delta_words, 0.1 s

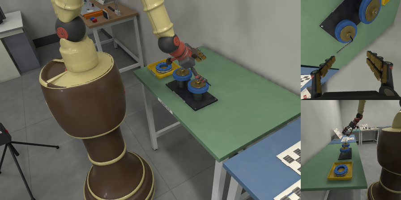R 186 564 913, 57 73 38, 2 -48 88, 108. Base. Camera 782, -7 62 78, 99 11 0

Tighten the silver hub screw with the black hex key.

R right 3 down 4 tipnear 16 ccw 20 tipright 1 B500500500
